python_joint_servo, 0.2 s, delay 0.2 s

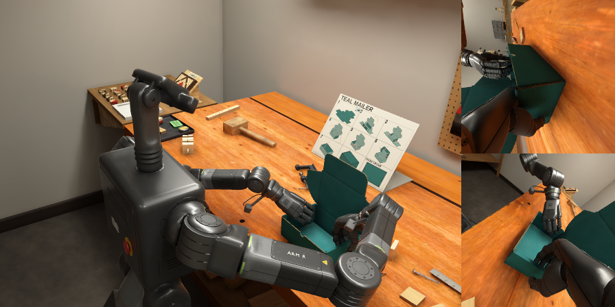R joints 73 43 -73 76 108 -71 -61, 515 -184 81, 0 0 -100, 5 100 0, 27, tips 15 26 125, 21 68 125, 4 68 125, -13 68 122, -27 70 109. L joints 44 28 -55 97 42 -47 -54, 550 38 35, 73 3 -68, 2 100 6, 4, tips 16 -40 124, 21 -59 125, 4 -59 125, -13 -58 121, -27 -57 109. Torso joints 347. Base. Camera -318 -867 934, 47 75 -46, 85 -53 0
right.servo_j([1.268, 0.742, -1.279, 1.327, 1.887, -1.243, -1.065])
right.gripper.move(0.027)
right.move_thumb(0.015, 0.026, 0.125)
right.move_index(0.021, 0.068, 0.125)
right.move_middle(0.004, 0.068, 0.125)
right.move_ring(-0.013, 0.068, 0.122)
right.move_little(-0.027, 0.070, 0.109)
left.servo_j([0.762, 0.491, -0.958, 1.700, 0.742, -0.821, -0.943])
left.gripper.move(0.004)
left.move_thumb(0.016, -0.040, 0.124)
left.move_index(0.021, -0.059, 0.125)
left.move_middle(0.004, -0.059, 0.125)
left.move_ring(-0.013, -0.058, 0.121)
left.move_little(-0.027, -0.057, 0.109)
torso.move(0.347)
base.move(0.000, 0.000, 0.000)

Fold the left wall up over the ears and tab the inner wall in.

right.servo_j([1.268, 0.746, -1.280, 1.323, 1.883, -1.243, -1.064])
right.gripper.move(0.012)
right.move_thumb(0.015, 0.026, 0.124)
right.move_index(0.021, 0.064, 0.125)
right.move_middle(0.004, 0.062, 0.123)
right.move_ring(-0.012, 0.065, 0.121)
right.move_little(-0.027, 0.069, 0.109)
left.servo_j([0.771, 0.508, -0.974, 1.706, 0.731, -0.833, -0.973])
left.gripper.move(0.000)
left.move_thumb(0.020, -0.074, 0.104)
left.move_index(0.020, -0.040, 0.117)
left.move_middle(0.005, -0.049, 0.120)
left.move_ring(-0.012, -0.052, 0.120)
left.move_little(-0.027, -0.054, 0.108)
